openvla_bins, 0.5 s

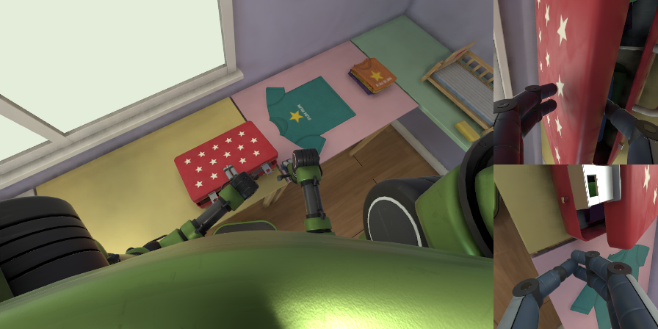R 175 16 927, -20 -15 97, -32 -92 -21, 0, tips 0 -6 144, 12 3 146, -12 3 146. L -70 48 900, -38 -36 85, 34 81 49, 48, tips 0 33 145, 12 -32 147, -12 -32 147. Base. Head -6 69. Camera 1001, 0 -36 -93

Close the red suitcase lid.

128 128 128 128 128 128 0 128 128 128 128 128 128 128 128 128 129 134 138 128 128 128 94 128 128 128 128 128 128 128 128 128 128 128 128 128 128
